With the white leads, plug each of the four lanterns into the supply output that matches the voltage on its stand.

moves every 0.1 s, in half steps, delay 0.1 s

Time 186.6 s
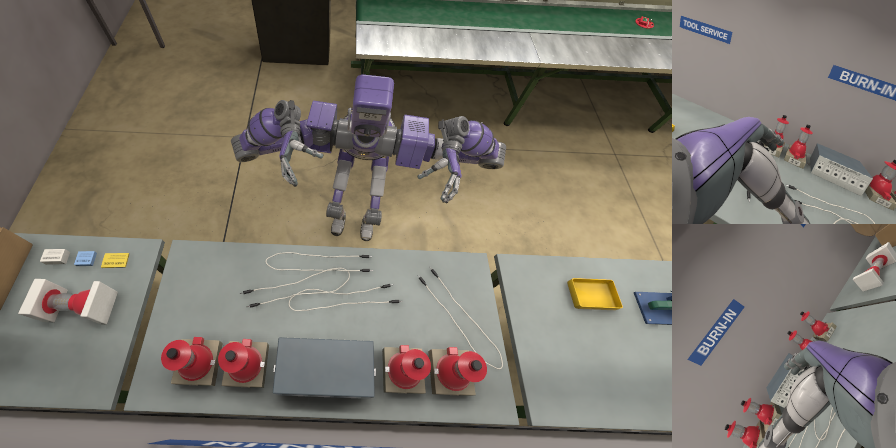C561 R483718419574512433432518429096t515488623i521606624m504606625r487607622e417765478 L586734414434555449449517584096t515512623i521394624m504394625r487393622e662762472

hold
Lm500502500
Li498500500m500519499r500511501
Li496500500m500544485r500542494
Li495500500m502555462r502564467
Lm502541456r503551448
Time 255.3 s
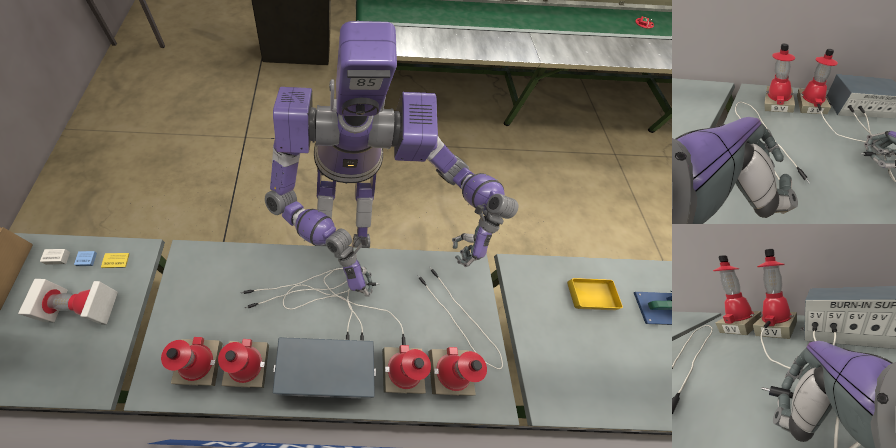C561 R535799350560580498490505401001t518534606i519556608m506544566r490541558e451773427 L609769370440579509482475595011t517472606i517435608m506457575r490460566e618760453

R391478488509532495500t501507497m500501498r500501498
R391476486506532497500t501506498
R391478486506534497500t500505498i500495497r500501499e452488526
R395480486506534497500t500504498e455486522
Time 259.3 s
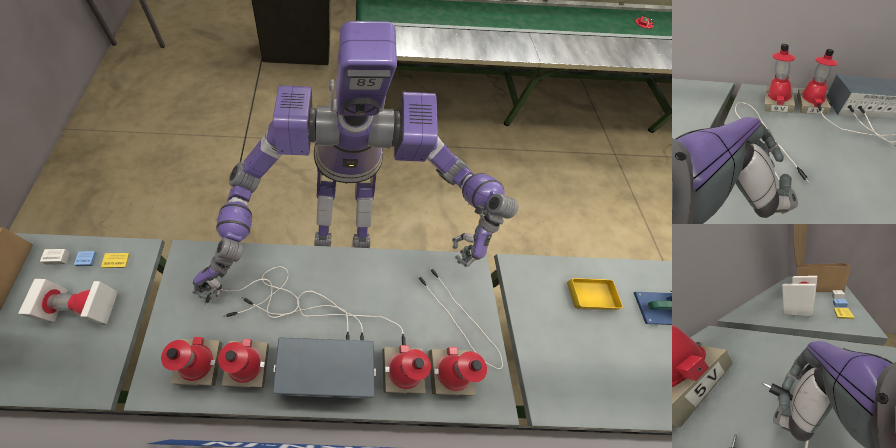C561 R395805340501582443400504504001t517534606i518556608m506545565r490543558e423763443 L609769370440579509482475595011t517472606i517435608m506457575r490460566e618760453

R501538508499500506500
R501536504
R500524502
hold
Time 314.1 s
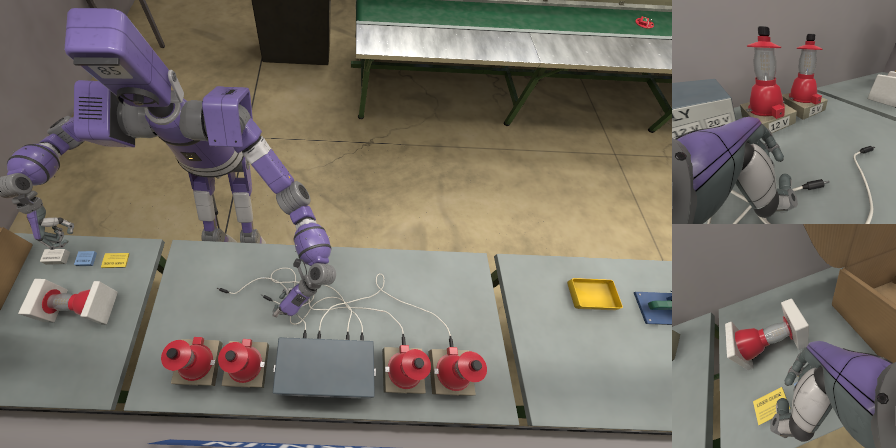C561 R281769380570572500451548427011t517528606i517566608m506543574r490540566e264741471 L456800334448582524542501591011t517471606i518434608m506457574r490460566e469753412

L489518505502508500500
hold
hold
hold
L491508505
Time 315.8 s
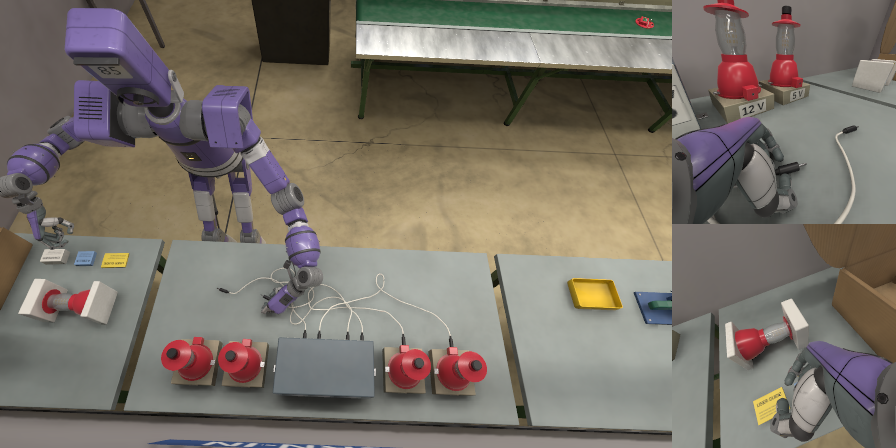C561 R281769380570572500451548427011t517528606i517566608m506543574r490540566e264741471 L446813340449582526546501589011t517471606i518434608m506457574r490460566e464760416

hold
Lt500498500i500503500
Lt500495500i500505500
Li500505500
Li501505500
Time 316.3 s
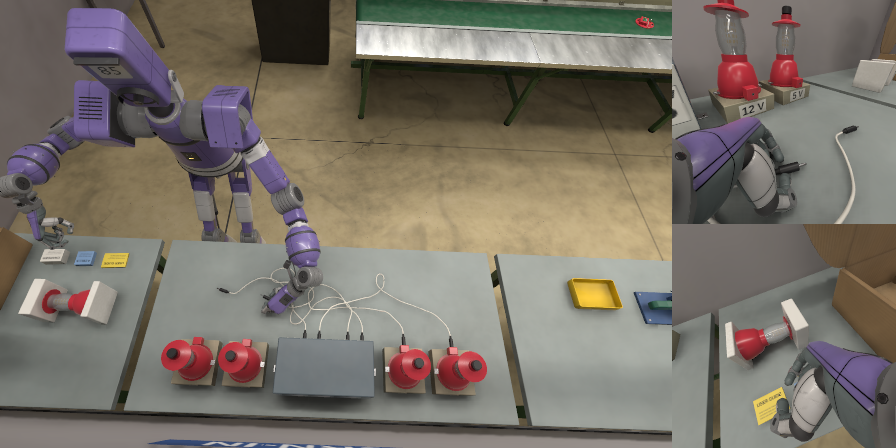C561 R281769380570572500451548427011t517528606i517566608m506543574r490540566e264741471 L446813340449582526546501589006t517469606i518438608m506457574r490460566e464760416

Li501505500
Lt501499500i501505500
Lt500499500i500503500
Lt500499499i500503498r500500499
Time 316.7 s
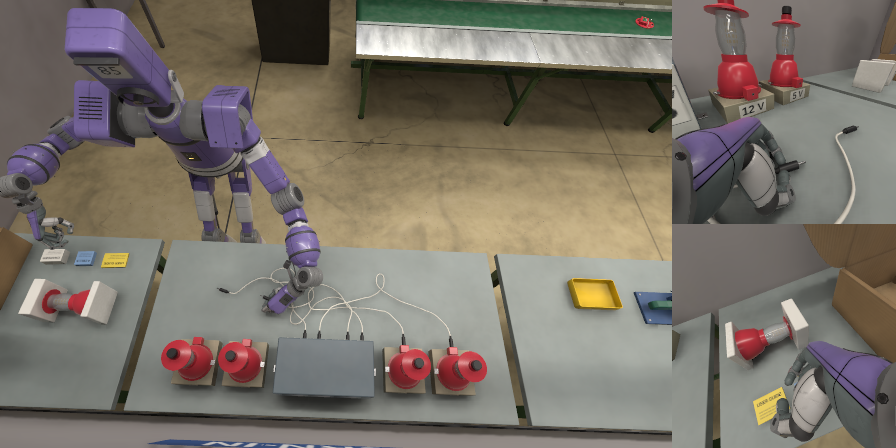C561 R281769380570572500451548427011t517528606i517566608m506543574r490540566e264741471 L446813340449582526546501589002t517467606i519443609m506457574r490460566e464760416

Lt501495498i501506497m500500497r500500497
Lt501493497i502508496
L500498500t501493497m500500497r500500497
L500484500502494498500t501493497i501507496m500500497r500500497
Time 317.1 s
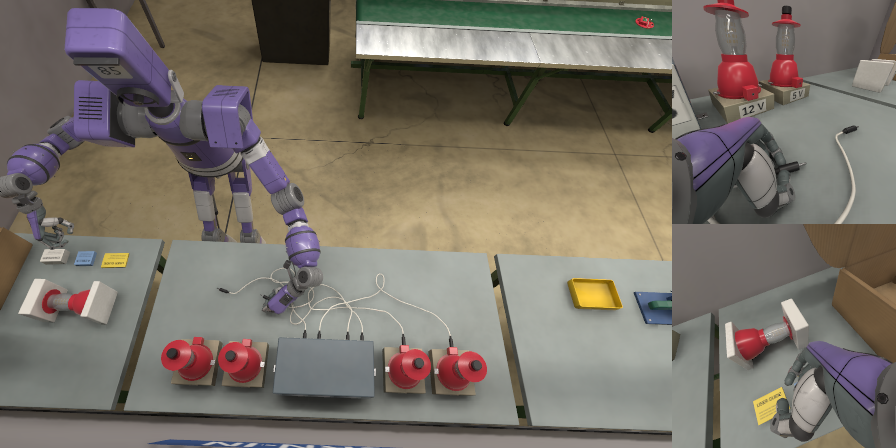C561 R281769380570572500451548427011t517528606i517566608m506543574r490540566e264741471 L446813340449582526546501589001t517466606i519444608m506456572r490460564e464760416

L500468500502486498500m500500497
L500458500504476497500t501496499i500504498m500500497r500500497
L498458500506468497500m500500497r500499497
L496464498506462499500m500500497
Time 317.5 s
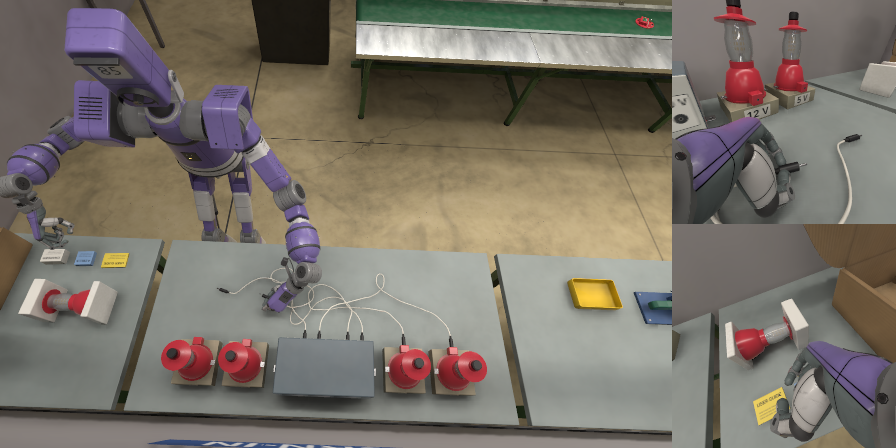C561 R282769380570572500451548427011t517528606i517566608m506543574r490540566e264741471 L446806340448582522535497594001t517466606i519444608m506456568r490460560e466761423

L494472497506460499500t501495498i501505497m500500497r500499498
L494480497506462499500t501494497i501506496r500499498
L492484497508462499500i501507496m500499498
L493486495508460499500t501493497m500499498r500499499
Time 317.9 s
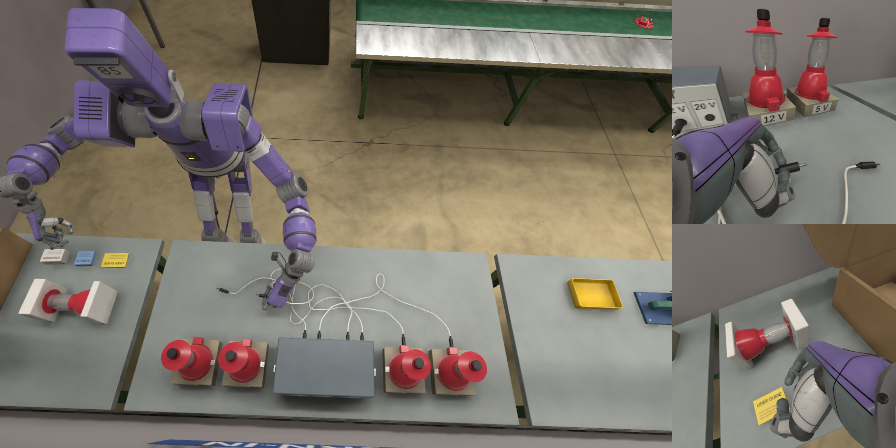C561 R281769380570572500451548427011t517528606i517566608m506543574r490540566e264741471 L444801339444582511509493599001t518466606i519444608m506456565r490458557e467764432

L493484495508460501500t501492496i502508495r500499499
L492484497506460501500r500499499
L494486497506462501500
L494486497508460501500t501493497i500508496
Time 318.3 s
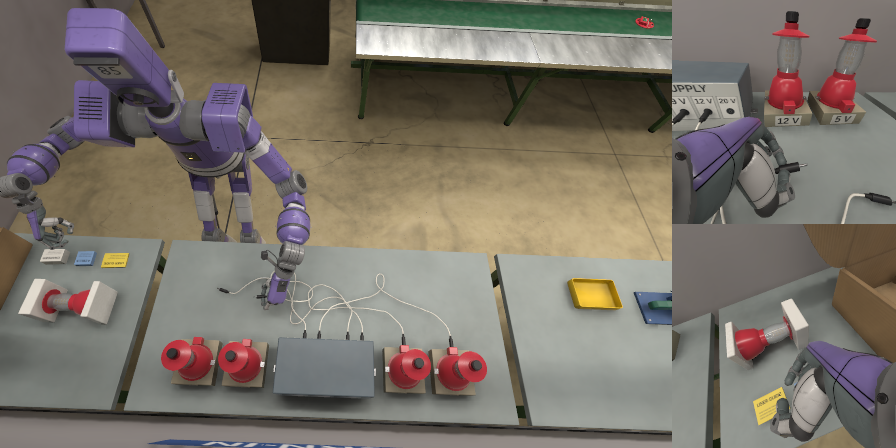C561 R281769380570572500451548427011t517528606i517566608m506543574r490540566e264741471 L443797337443582498477487597001t517466606i520444608m506455563r490457556e464767436

L493486495508460501500t501492496i500508495
L493486495508462501500t501493497i500508496
L492486497508462501500t501494497i501507496
L493488495508460501500t501496499i501505498
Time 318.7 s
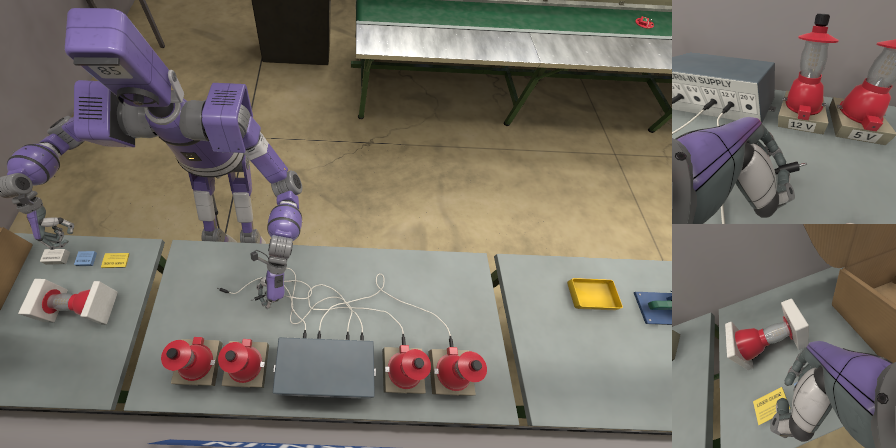C561 R281769380570572500451548427011t517528606i517566608m506543574r490540566e264741471 L442795336444582488455482587001t517466606i518444608m506455563r490457556e458770437

L491492495508460503500t501497499i501504498m500500501r500500501
L489496493508462503500t501496498
L489500493506462503500
L487504492505460505500m500500501r500500501
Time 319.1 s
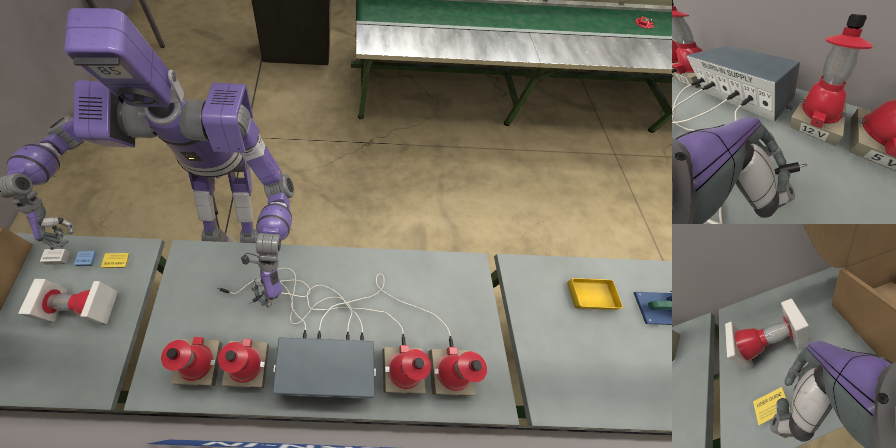C561 R281769380570572500450548427011t517528606i517566608m506543574r490540566e264741471 L440793334448582475430476568001t517466606i519444609m506455564r490457557e450773435

L487506492505462505500
L487508490505460505500i501505497
L487508490505460505500e472504482
L487508490505460505500e486498480
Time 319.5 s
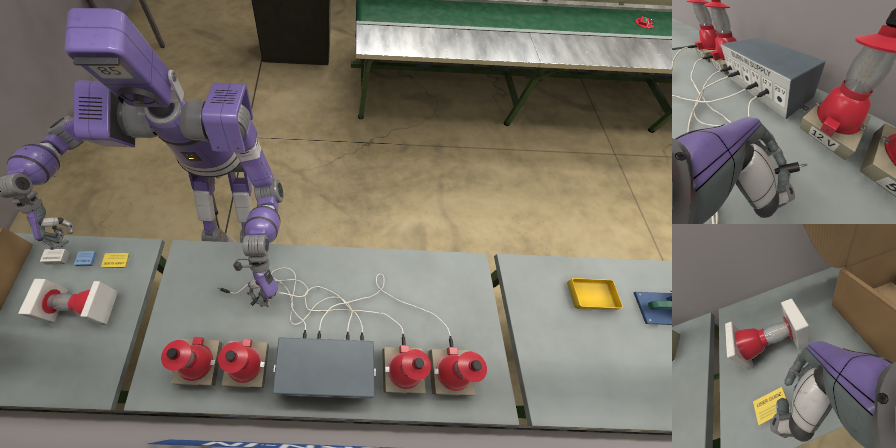C561 R281769380570572500450548427011t517528606i517566608m506543574r490540566e264741471 L437795332453581464415471545001t517466606i519444609m506455564r490457557e441775432

L489508489505462505500m500500499r500500499e493496477
L488510484505462507500e496492471
L491512479503462506500t501497499e500490466
L494512469503462506500m500500501e489488458
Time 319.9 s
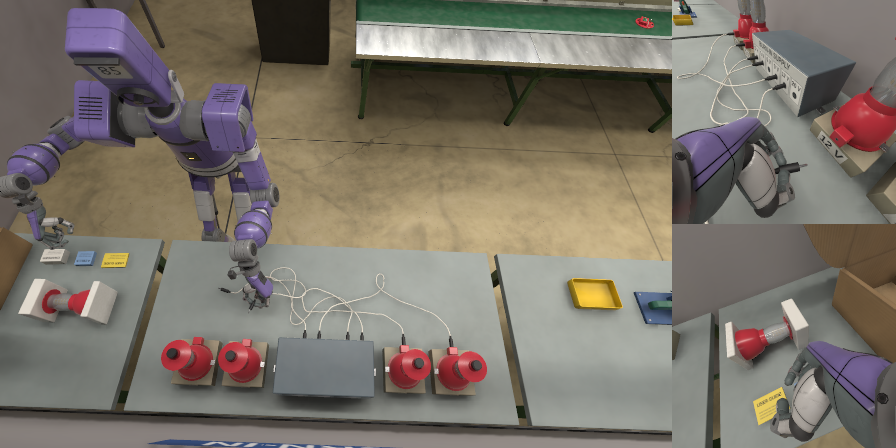C561 R281769380570572500451548427011t517528606i517566608m506543574r490540566e264741471 L436796329460581456408467522001t517466606i519444609m506455564r490457557e440774426

L495516463503466506500t500496499r500500501e484488454
L494512465501474504500e487488460
L499508476502482502500e496490471
L500502488500490502500e498494486
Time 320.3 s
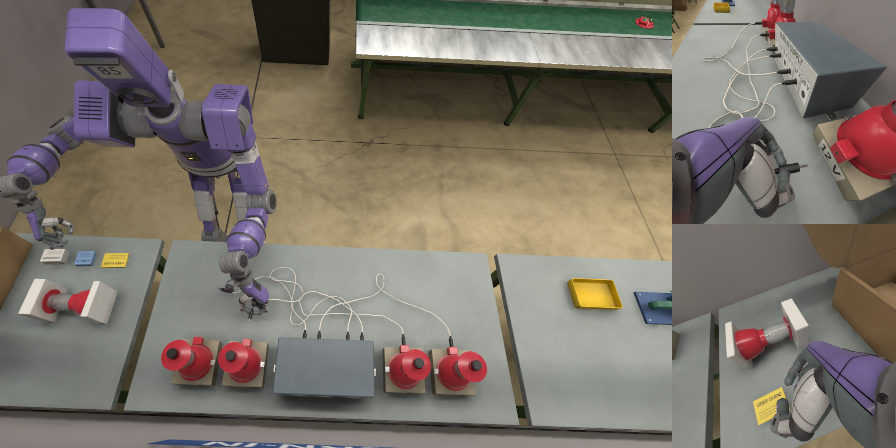C561 R281769380570572500450548428011t517528606i517566608m506543574r490540566e264741471 L435799322468580450407463502001t517466607i519444608m506455565r490457557e438772419

Le501498496
hold
hold
hold
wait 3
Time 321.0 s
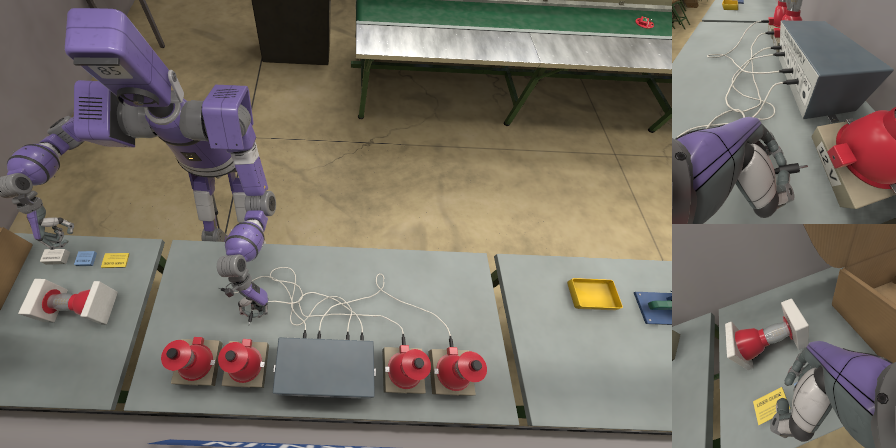C561 R281769380570572500451548427011t517528606i517566608m506543574r490540566e264741471 L435799321468580449407463499001t517466607i519444608m506455565r490457558e438771418

L498500482500494500500e503490480
L499500464500488500500e505480460
L498500455500490500500e500476454
L499500460500494500500e495480461
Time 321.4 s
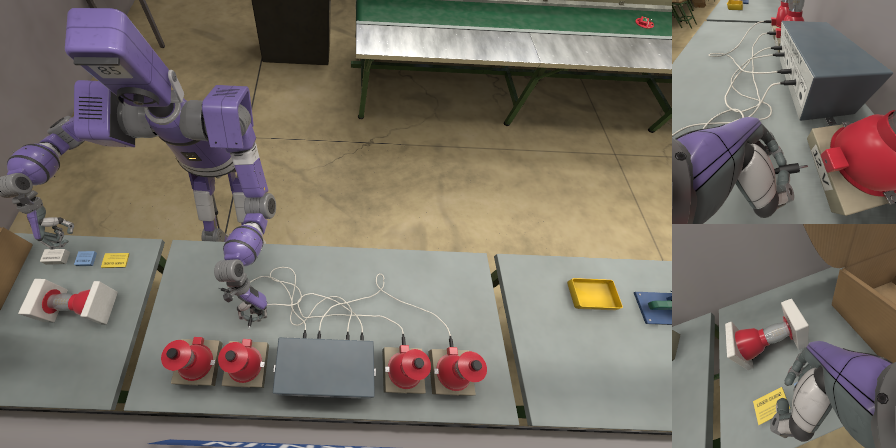C561 R281769380570572500450548427011t517528606i517566608m506543574r490540566e264741471 L435800314472580447407463493001t517466607i519444608m506455565r490457558e438768412

L498498469e496484471
L498500482e504488482
L500500488e510490487
L502500488e512490487
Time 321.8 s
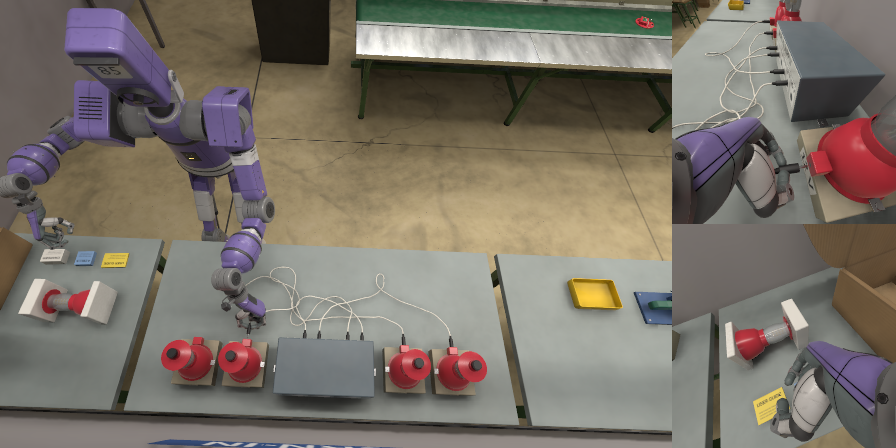C561 R281769380570572500451548427011t517528606i517566608m506543574r490540566e264741471 L435799311472580447407463493001t517466607i519444608m506455565r490457558e438765407

L499500490
L499498492
hold
L501500496
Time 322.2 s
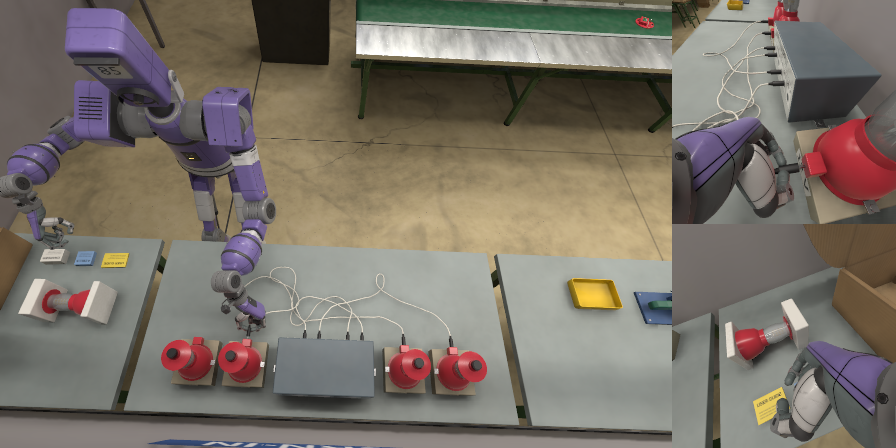C561 R281769380570572500451548427011t517528606i517566608m506543574r490540566e264741471 L435799309472580447407463493001t516466607i519444608m506455565r490457558e439764406

Lt502495498
Lt502494498i501506497m500500499r500500499
Lt502491496i501509495
Lt503483491i503516490m500500501r500501500
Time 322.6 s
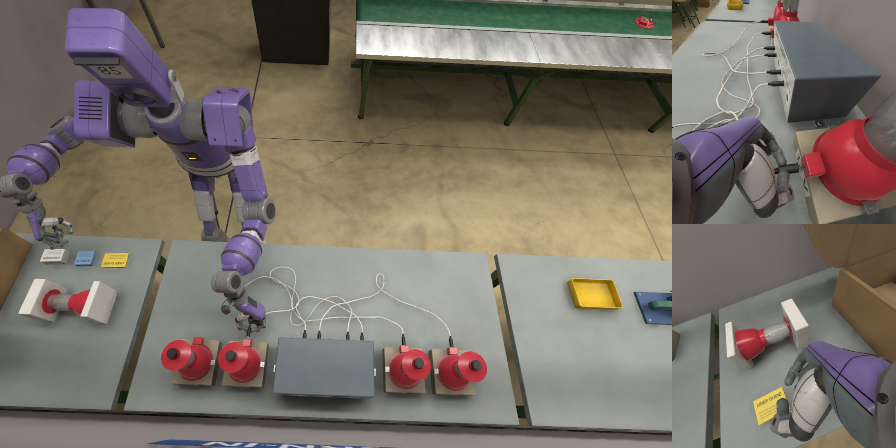C561 R281769380570572500451548427011t517528606i517566608m506543574r490540566e264741471 L435799309472580447407463493001t516466606i519444608m506455564r490457557e439764406

Lt505475483i506523482m500500501
L499500496t505474482i506524480m500500499
L499500492t506472479i507526477r500499499
L500500488502496500500
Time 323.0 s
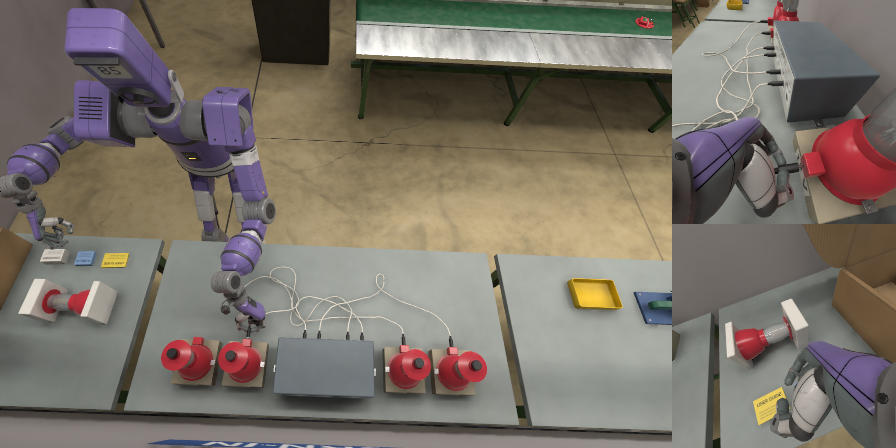C561 R281769380570572500451548427011t517528606i517566608m506543574r490540566e264741471 L435799308472580447407463493000t516465606i518444609m506455564r490458557e439764405

L498500488502494500500t505472479i507527477
L498498488502492500500
L500498486504492499500e499484478
L500498484504492499500e503480474
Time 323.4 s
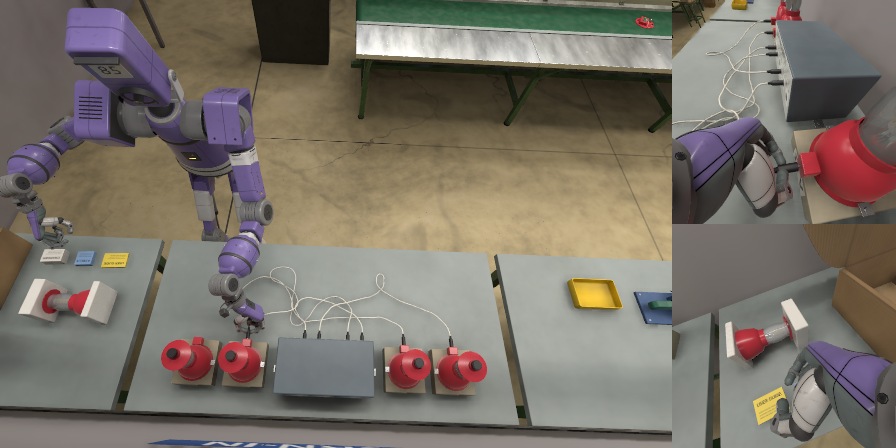C561 R281769380570572500451548427011t517528606i517566608m506543574r490540566e264741471 L434799307474581447408463488000t515464606i518443609m506455563r490457556e437762402

L500498484502492500500e503480476
L500498484502492500500
L500498482502492500500
L498498482
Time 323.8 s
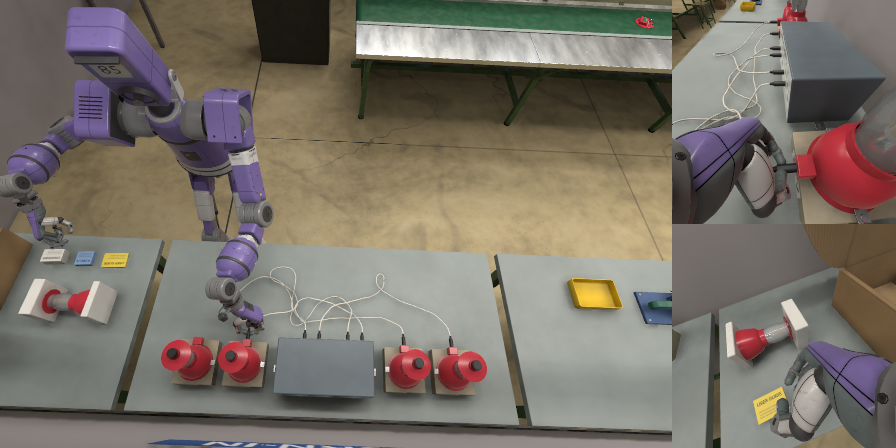C561 R281769380570572500451548427011t517528606i517566608m506543574r490540566e264741471 L434799306477582447409463482000t513463605i518442610m506455563r490457556e437759399

L499498480i507529475r500500499
hold
L500500482500500500500
hold
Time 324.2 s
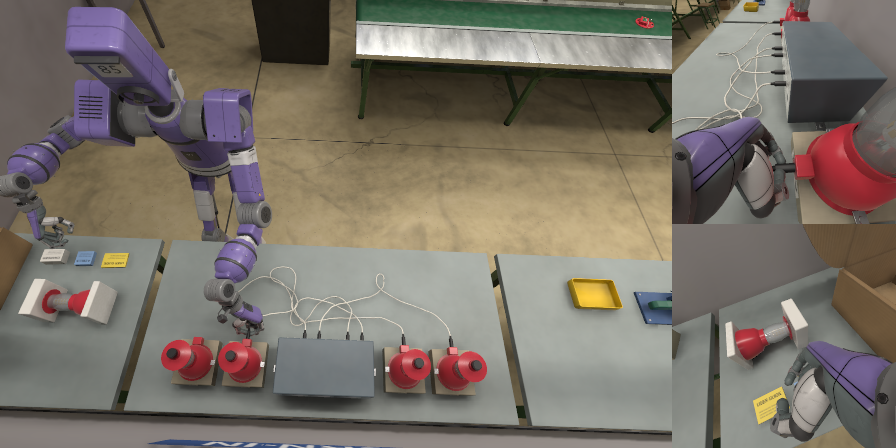C561 R281769380570572500451548427011t517528606i517566608m506543574r490540566e264741471 L434799305478582448409464481000t512462604i518442610m506455563r490457556e437759398

hold
L501500490496508499500
L504502497494514501500
L504502502494514501500
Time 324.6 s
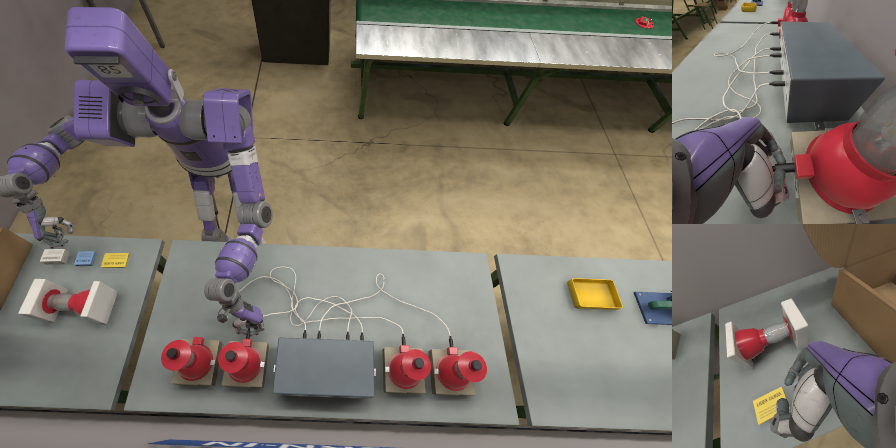C561 R281769380570572500451548427011t517528606i517566608m506543574r490540566e264741471 L434799305475581447408463486000t513462605i518442610m506455563r490457555e438760400

L503502504496510499500
L504502501
L502502496
L503502494
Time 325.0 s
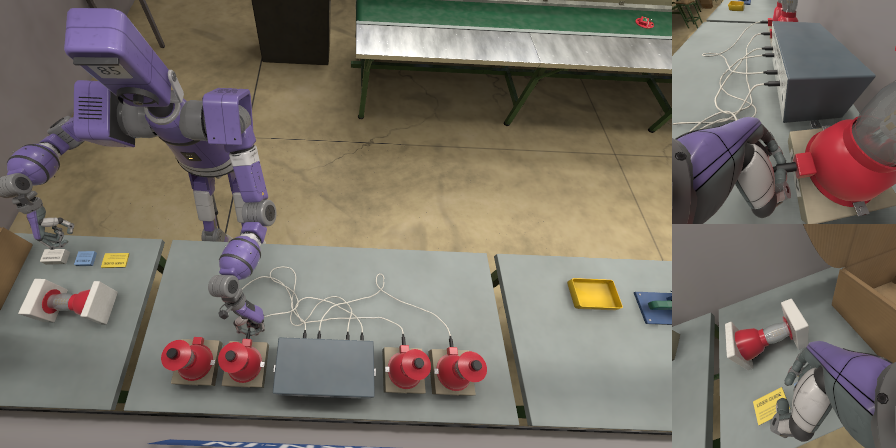C561 R281769380570572500451548427011t517528606i517566608m506543574r490540566e264741471 L434799306473580447408463491000t514463605i518442610m506455563r490457555e440761402

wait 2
L502500496t508474481i507528476
L504496499t506481489i505522483m500500502r500501503
L509484507t504495498i501506494m500500506r500501505
L514472518500502500500t503507501i499494498m500499508r501503507
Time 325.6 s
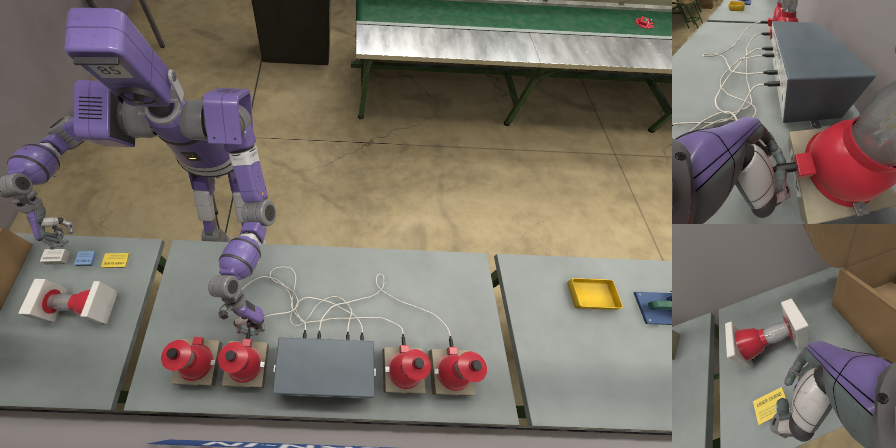C561 R281769380570572500451548427011t517528606i517566608m506543574r490540566e264741471 L434799306473580447408463491000t514463606i518443610m506456564r490458557e440761402

L514460530496512499500t503509501i499491498m500501509r500502507
L513460538494526497500t502509502i499491500m500502505r500501505
L508476535494534497500t500505500i499496500m500501503r500500504
L506482529492536497500t500501499r500500502
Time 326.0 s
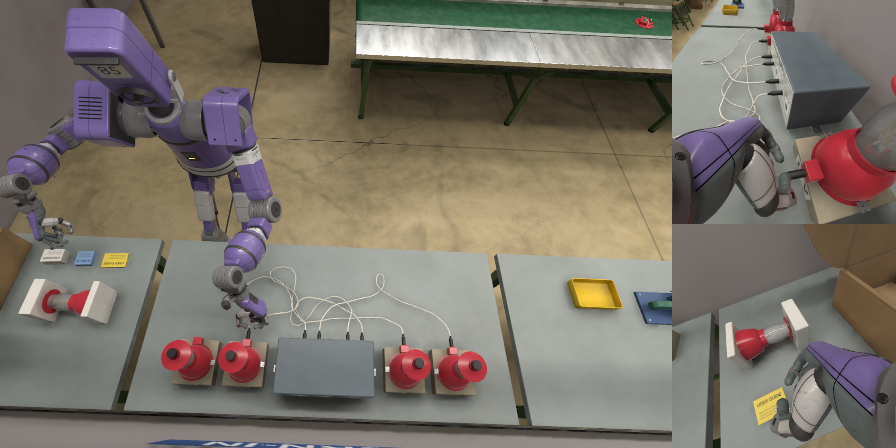C561 R282769380570572500451548427011t517528606i517566608m506543574r490540566e264741471 L437792312468579448407464503011t518472607i517434608m507457574r490460565e448764410

L503488527493538495500e553502541
L503488527493540495500
L501490526492538497500
L499490526492538497500
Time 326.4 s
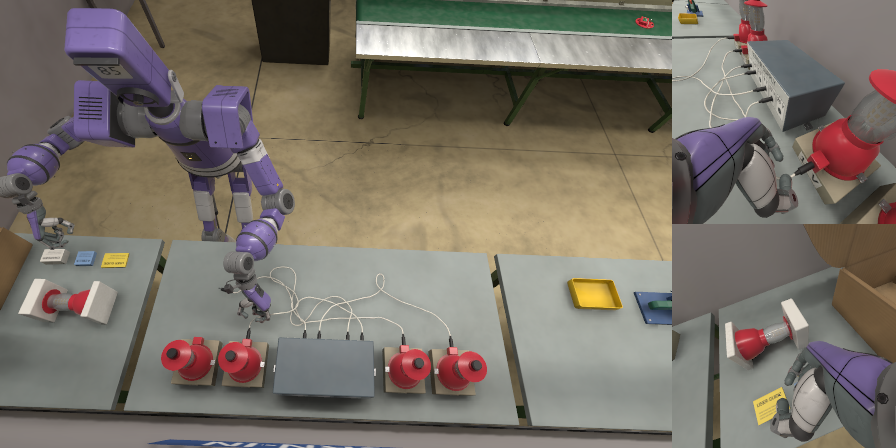C561 R281769380570572500451548427011t517528606i517566608m506543574r490540566e264741471 L437789318457578454410468530012t518472606i517434607m507457574r490460566e458764418

L495494526492538497500
L493498523492538497500
L491500521492538497500
L489502521490538497500
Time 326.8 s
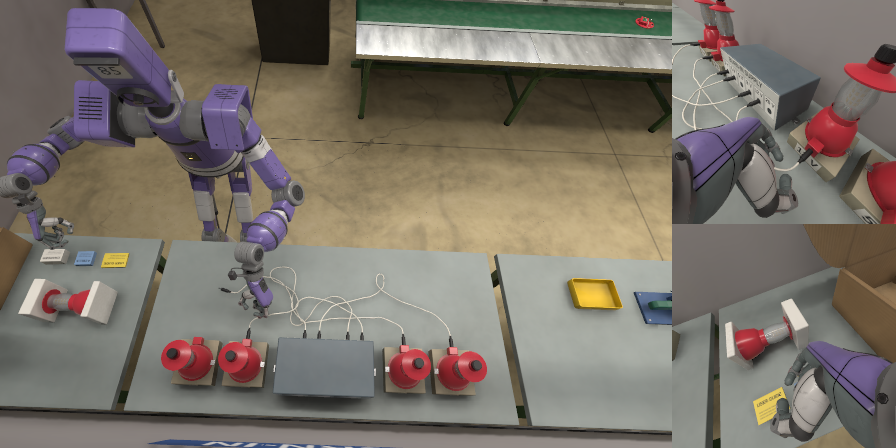C561 R281769380570572500451548427011t517528606i517566608m506543574r490540566e264741471 L435788323448577463421473554012t518472606i517434607m507457574r490460566e466762425

L487506521492538497500
L487508521492538497500e537478523
L485508520492538497500
L485510520493538495500
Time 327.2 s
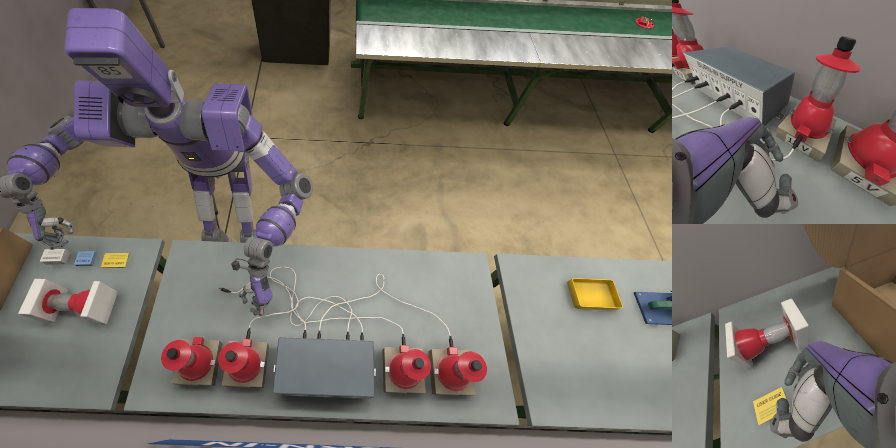C561 R281769380570572500451548427011t517528606i517566608m506543574r490540566e264741471 L433789328441576473438478575012t518472606i517434607m507457574r490460566e473758430

L483512520493538495500
L483510520492538497500
L481510520492538497500
L481510520492538497500
